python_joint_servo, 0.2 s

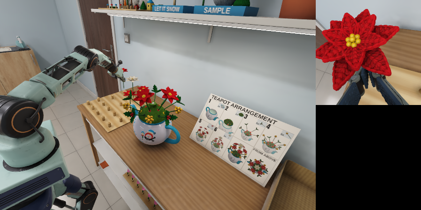R joints -37 74 26 45 -60 27 46, 661 604 151, 57 41 -72, 57 -82 -1, 2. Torso joints 386. Base. Camera 136 -513 666, 54 65 -53, 79 -62 4
arm.servo_j([-0.642, 1.295, 0.445, 0.781, -1.053, 0.468, 0.810])
arm.gripper.move(0.002)
torso.move(0.386)
base.move(0.000, 0.000, 0.000)

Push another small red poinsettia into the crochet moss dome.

arm.servo_j([-0.633, 1.262, 0.464, 0.792, -1.033, 0.496, 0.782])
arm.gripper.move(0.000)
